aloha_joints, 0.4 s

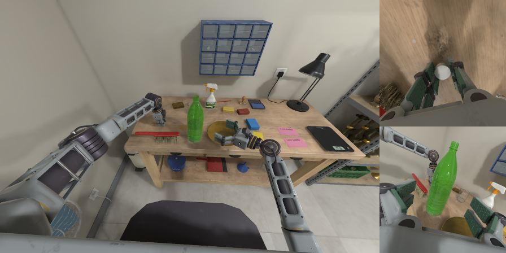R joints -4 16 1 114 -97 54 -60, 575 -137 191, 59 80 -11, 81 -59 0, 112. L joints 64 24 -67 50 -121 71 112, 779 241 34, 23 -1 -97, 97 -2 23, 30. Torso joints 460. Camera 108 3 669, 71 3 -70, 5 -100 0
[1.116, 0.412, -1.161, 0.870, -2.106, 1.242, 1.962, 0.27, -0.069, 0.271, 0.018, 1.992, -1.697, 0.941, -1.055, 1.00, 0.460]

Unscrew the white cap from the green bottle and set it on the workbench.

[1.105, 0.391, -1.166, 0.828, -2.108, 1.212, 1.948, 0.00, -0.071, 0.276, 0.026, 1.996, -1.686, 0.948, -1.056, 1.00, 0.460]
